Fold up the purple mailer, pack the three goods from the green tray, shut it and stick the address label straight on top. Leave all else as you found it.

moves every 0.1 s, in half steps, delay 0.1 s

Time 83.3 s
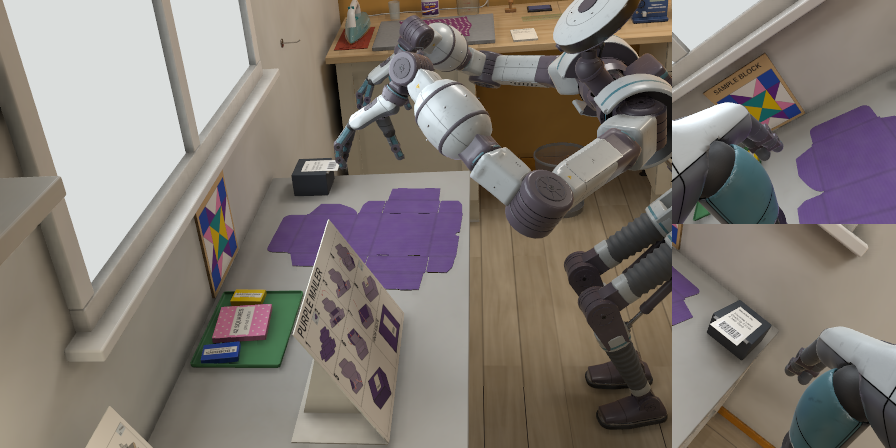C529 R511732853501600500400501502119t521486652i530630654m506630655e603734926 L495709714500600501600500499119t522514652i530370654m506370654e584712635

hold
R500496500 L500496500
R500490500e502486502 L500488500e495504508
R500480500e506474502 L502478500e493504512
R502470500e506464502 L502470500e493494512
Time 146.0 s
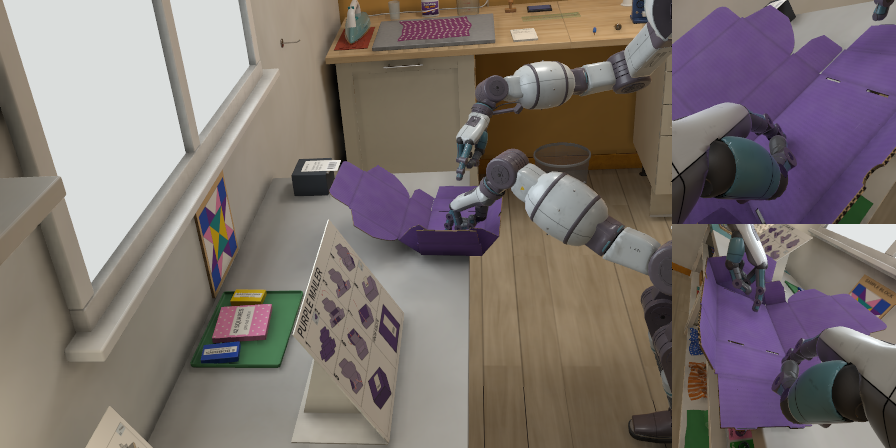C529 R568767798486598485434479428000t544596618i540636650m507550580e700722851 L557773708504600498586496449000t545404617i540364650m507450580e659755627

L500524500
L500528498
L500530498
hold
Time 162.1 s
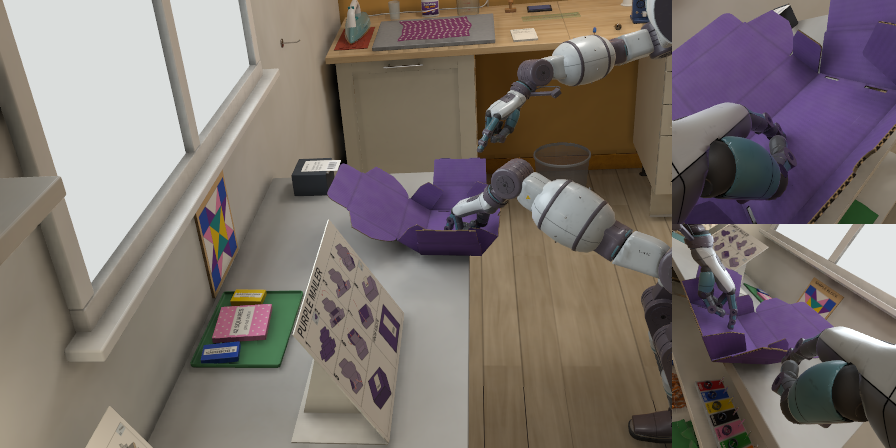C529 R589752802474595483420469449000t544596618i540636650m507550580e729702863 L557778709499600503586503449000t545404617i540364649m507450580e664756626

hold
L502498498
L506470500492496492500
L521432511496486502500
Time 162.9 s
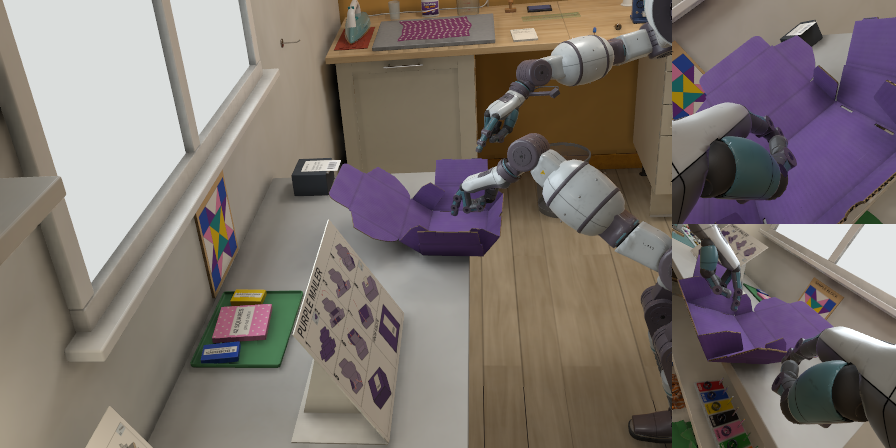C529 R588752802474595483420469449000t544596618i540636650m507550580e729702863 L563759713491599504593510464000t545404617i539370652m507450580e668759633

hold
L498502500
hold
hold
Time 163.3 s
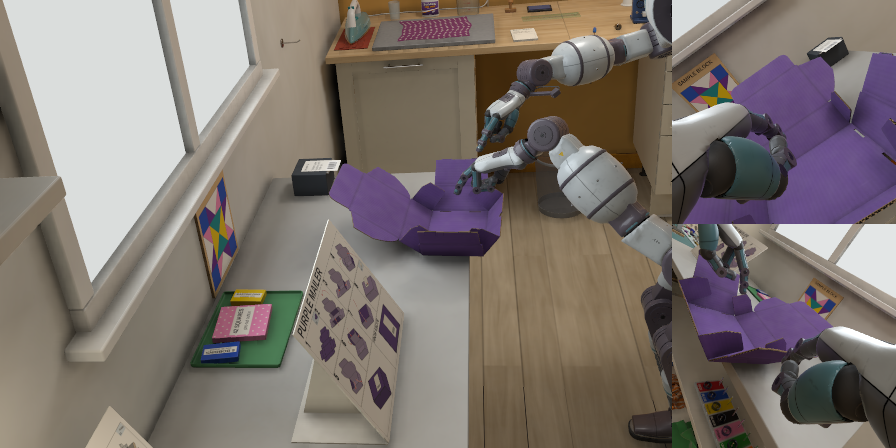C529 R589752802474595483420469449000t544596618i540636650m507550580e729702863 L567750715483598505595518474000t545404617i540364650m507450580e671760636

hold
L504502500
L506502500
hold
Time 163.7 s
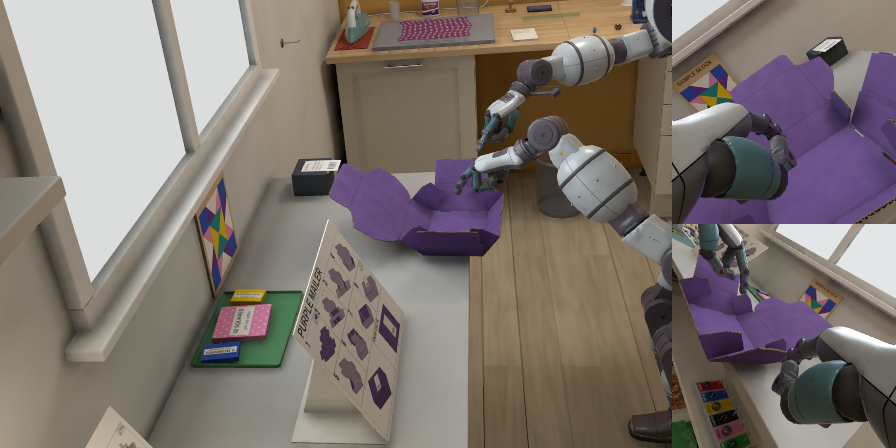C529 R589752802474595483420469449000t544596618i540636650m507550580e729702863 L568750715483598505595518474000t545404617i540364650m507450580e671760636

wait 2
Lt500502503m500500501
Lt498519518i497501501m500501515
Lt491553537i493505503m500487549
Lt484585535i491506504m499448569
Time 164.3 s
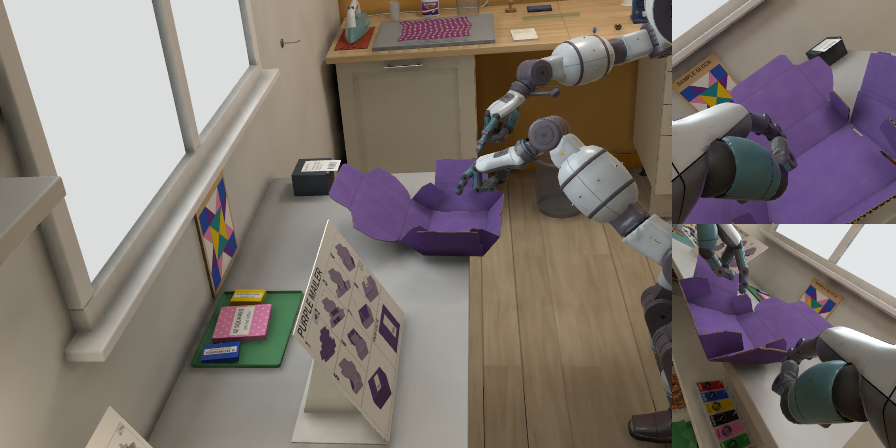C529 R589752802474595483420469449000t544596618i540636650m507550580e729702863 L568750715483598505595517474000t544408622i539364650m507451583e671760635

Lt484583519i493506503m499422556
Lt485554502i496503501m499433526
Lt490532495
Lm499487499
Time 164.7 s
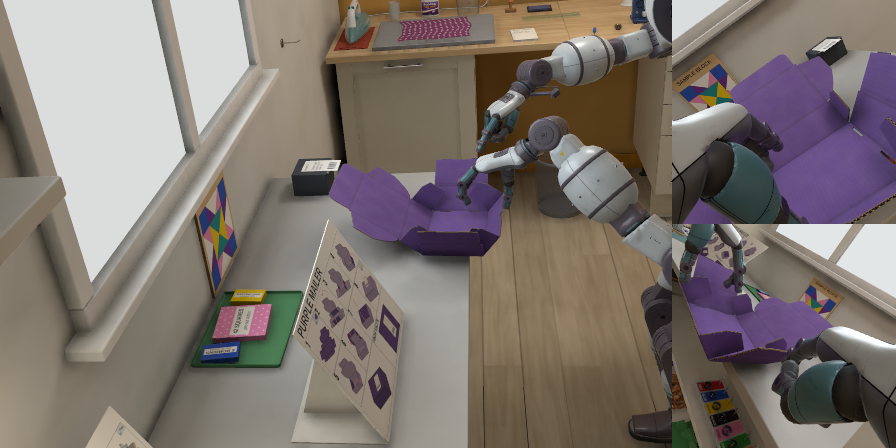C529 R589752802474595483420469449000t544596618i540636650m507550580e729702863 L568750715483598505595517474100t527497656i530371654m506382655e671760635

Lt498510497
Lm500497500
hold
Rt500488513i498499501m500499508 Lt500501500
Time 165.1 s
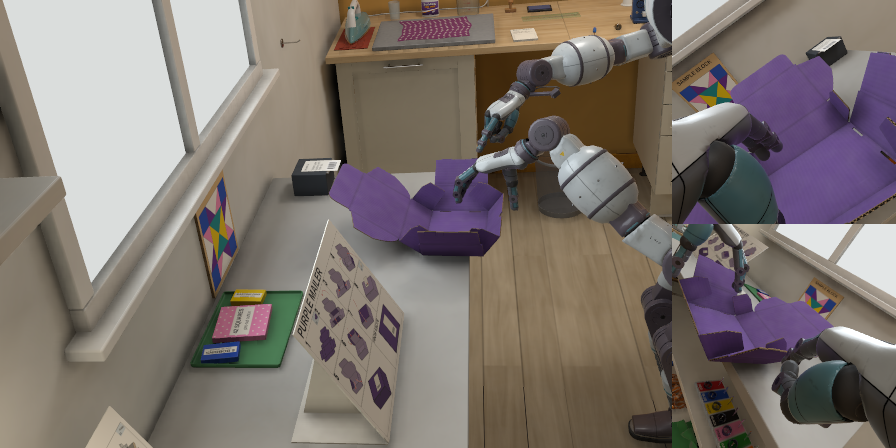C529 R589752802474595483420469449000t544596618i540636650m507550580e729702863 L568750715483598505595517474119t522513652i530371653m506370654e671760635

Rt495462530i494497502m500505537
Rt487418537i491494503m499534564
Rt483408523i492494503m498572563
Rt484432507
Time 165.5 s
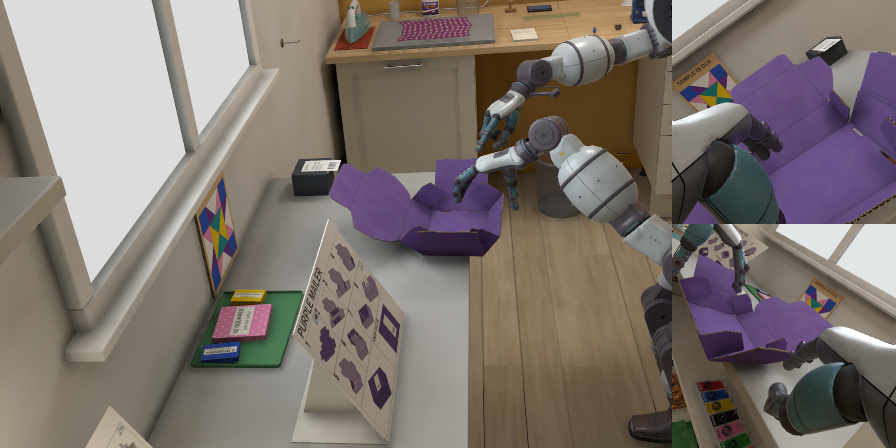C529 R589752802474595483420469449013t540560647i535634652m507553618e729702863 L568750715483598505595517474119t521514652i530371653m506369654e671760635

Rt488463496m500542510
Rt493484496m500522500
hold
hold
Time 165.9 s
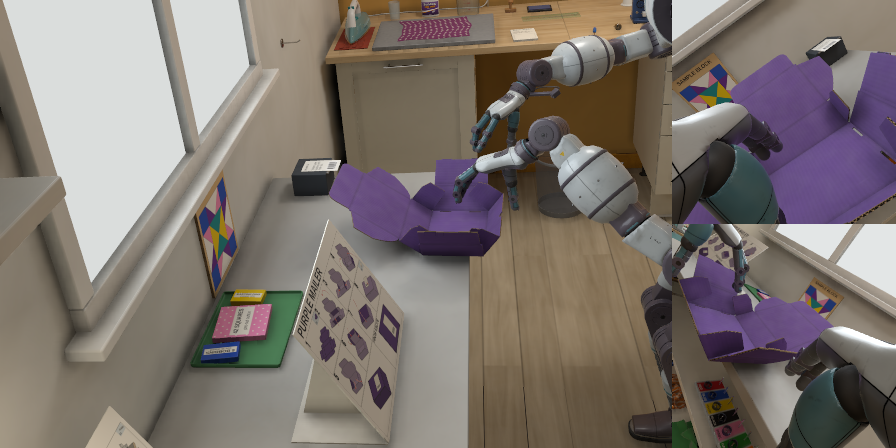C529 R589752802474595483420469449115t523490653i530630654m506622655e729702863 L568750715483598505595517474119t522514652i530371653m506369654e671760635

L503536512500498504500
L507574522502496508500
L509594528502494510500
L509588528502494510500
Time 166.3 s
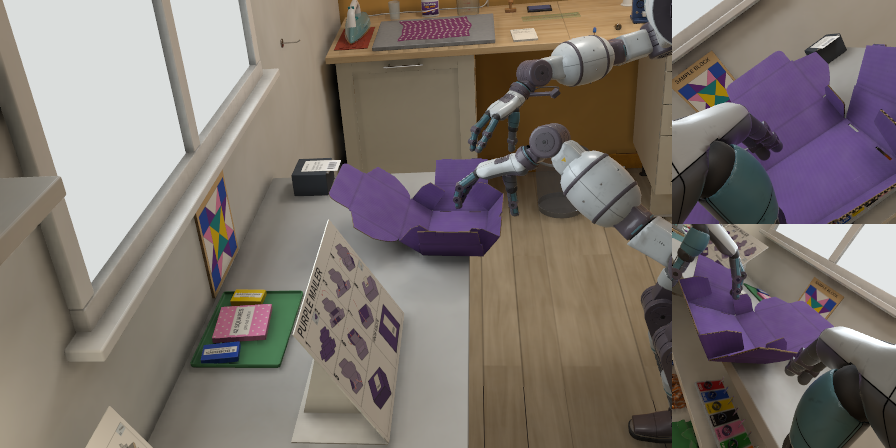C529 R588752802474595483420469449119t522486652i530630654m506630655e729702863 L569758717481598505595520475119t522514652i529370653m506369654e677761636

L507584526502496510500e554504501
L505578520502496510500e533500484
L501560512502498506500e515498481
L498542506e508498490
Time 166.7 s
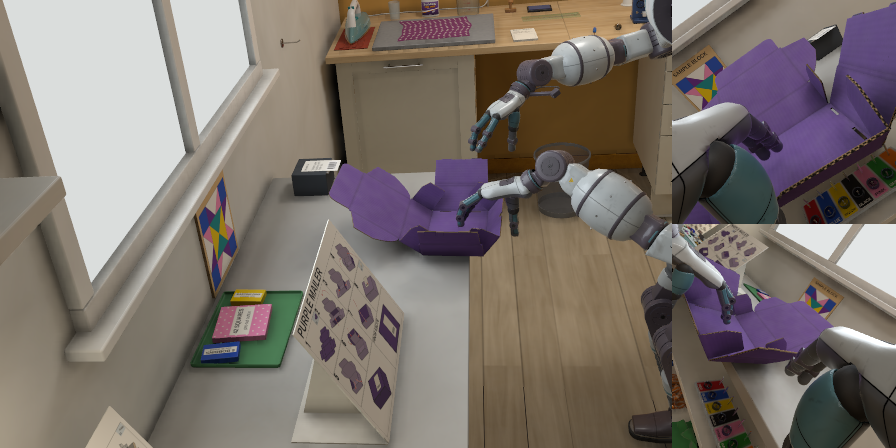C529 R589752802474595483420469449119t522486652i530630654m506630655e729702863 L570775723474596506594526479119t522514652i529370653m506369654e687762636

L496526504
L496524502
L498518500
Lm500502501
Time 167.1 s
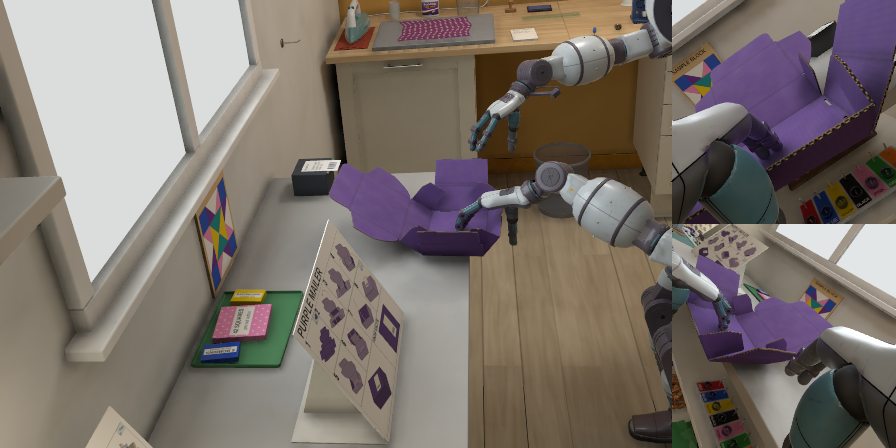C529 R589752802474595483420469449119t522486652i530630654m506630655e729702863 L569781723473596506594528479119t522514652i529370653m506369654e688761635

hold
Li501501501m500505502
Lt500499501i500507502m500506502
L494506500497500488500t500495501i500511501m500508501
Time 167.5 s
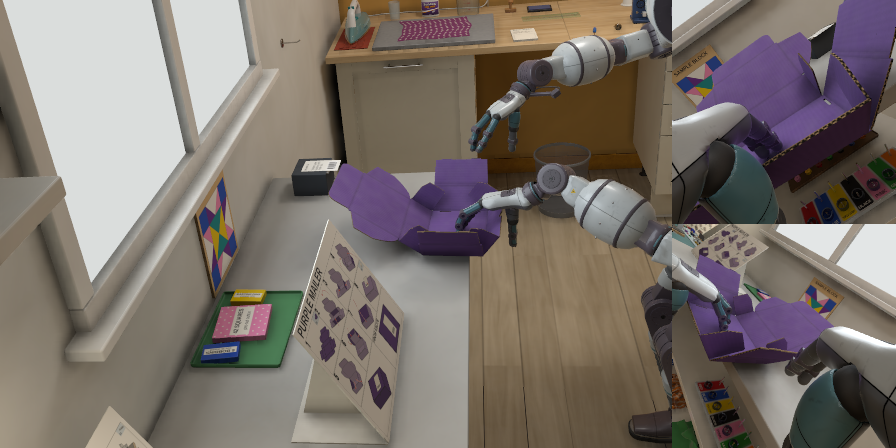C529 R589752802474595483420469449119t522486652i530630654m506630655e729702863 L569781723471595506593530479119t522514652i530370653m506367653e689761634

L490502500497500480500t500492501i500513501m500512501
L490500500497500476500t500490501i500515501m500514501
L492502500495500476500t500490500i500515501m500515501
L494502500495500476500t500489500i500515501m500515502e446498509
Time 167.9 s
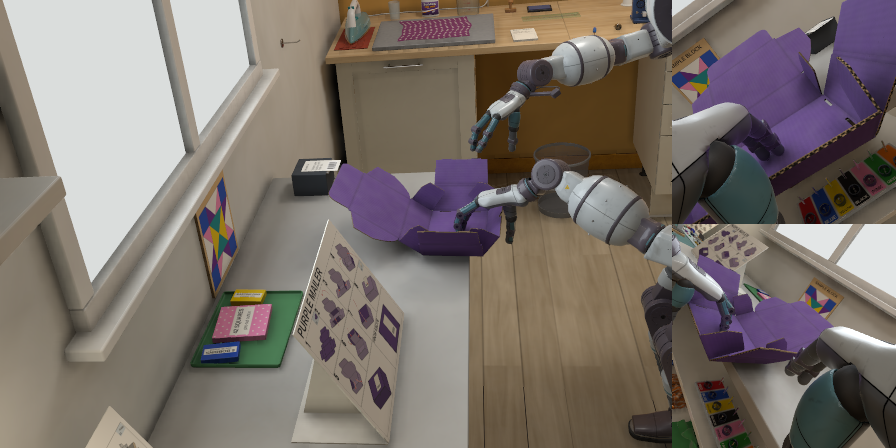C529 R589752802474595483420469449119t522486652i530630654m506630655e729702863 L568780724476597506595525479113t522507653i530378654m506371653e684761636

L496504500495500476500t499489500i500515501m500515502e440494501
L496506500495500476500t499489500i500515501m500515501e442492497
L496508500495500478500t500493500i500515501e446490499
L496510500495500478500t500495500m500513501
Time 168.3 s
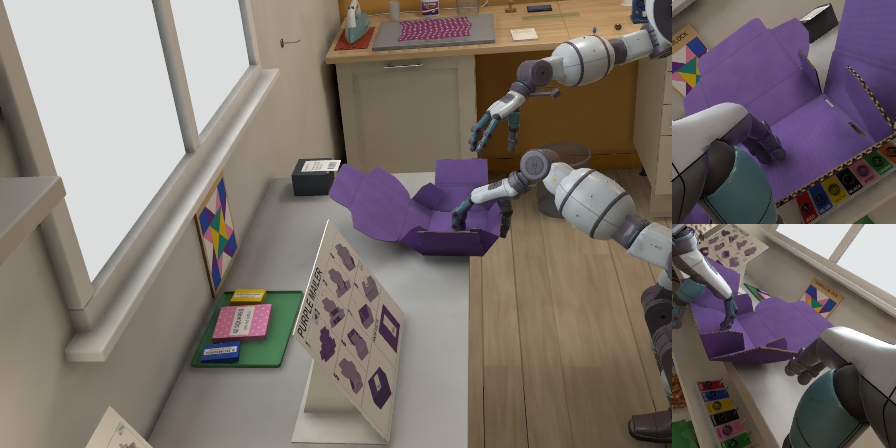C529 R589752802474595483420469449119t522486652i530630654m506630655e729702863 L566777724487599503597513479089t521493653i530387654m506378654e674760636

L496512500495500478500t500496500i500511500m500513501
L496512500495500478500i500505500m500513501
L498514500495500480500t500497500i500505500m500513501
L498514500495500480500t500502500i500506500e464492506
